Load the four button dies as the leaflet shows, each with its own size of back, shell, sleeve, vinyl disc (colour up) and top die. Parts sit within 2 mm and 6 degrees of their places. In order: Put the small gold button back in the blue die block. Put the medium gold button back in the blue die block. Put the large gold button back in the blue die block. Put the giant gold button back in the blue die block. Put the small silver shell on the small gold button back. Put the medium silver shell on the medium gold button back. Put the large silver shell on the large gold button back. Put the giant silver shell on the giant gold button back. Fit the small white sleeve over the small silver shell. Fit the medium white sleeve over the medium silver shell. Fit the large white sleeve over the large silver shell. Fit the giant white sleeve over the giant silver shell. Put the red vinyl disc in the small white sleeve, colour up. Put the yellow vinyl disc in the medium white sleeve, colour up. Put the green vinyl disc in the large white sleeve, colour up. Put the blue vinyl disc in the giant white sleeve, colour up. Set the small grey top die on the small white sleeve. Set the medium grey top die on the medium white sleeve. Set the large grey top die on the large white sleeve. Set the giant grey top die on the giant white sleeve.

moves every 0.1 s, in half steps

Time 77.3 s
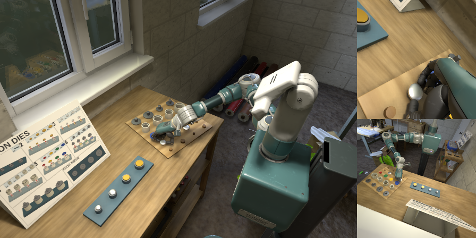C540 R492713457500600500403500526018t517523606i517569608m507544574r490540566l479539559e590641481

Rt500502500i500495500
Rt500503500i500495500
Rt500502500i500500501
Rt500501499i500498499
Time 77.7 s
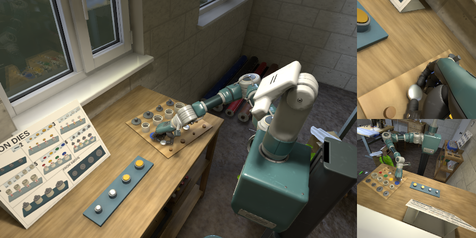C540 R492713457500600500403500526016t517525607i517566608m507544574r490540566l479539559e590641481

Rt500503498i501496498m500500498r500500498l500501498
Rm500500497r500500497l501500497
Rt500505498i501493497m500500497l501501497
Rt500506498i501492497m500500497r500500497l501501498
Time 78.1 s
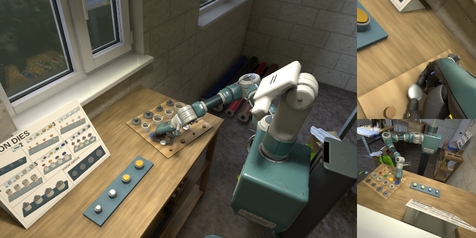C540 R492713457500600500403500526015t517525607i517567608m507544571r490540563l479540556e590641481

Rm500500497r500500497l500500498
Rm500500497l500500498
R500500498m500500497r500500497l500500498
hold
Rm500500497r500501497l500501498
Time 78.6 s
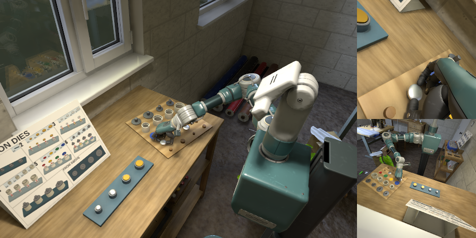C540 R492713457500600500403500526015t517525607i517567608m507544566r490540559l479540553e590641481

hold
hold
R496478491m500501498r499501498l500501498
R490456481
R470444454
